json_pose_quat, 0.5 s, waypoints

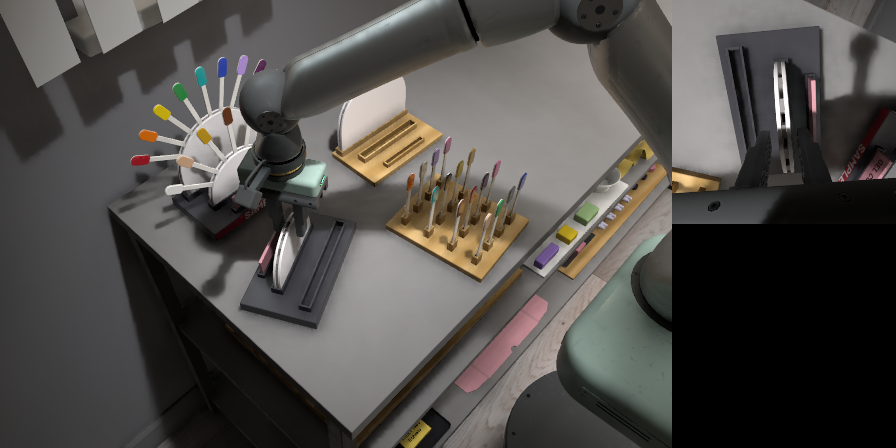R 507 358 101, 0 0 -100, 90 44 0, 24. Camera 21 716 793, 48 -44 -76, -71 -70 -4
{"arm": {"position": [0.507, 0.358, 0.101], "rotation": [0.001, 0.527, 0.850, 0.001], "gripper": 0.024}}

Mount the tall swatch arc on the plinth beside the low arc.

{"arm": {"position": [0.560, 0.207, 0.194], "rotation": [0.054, 0.560, 0.799, 0.211]}}
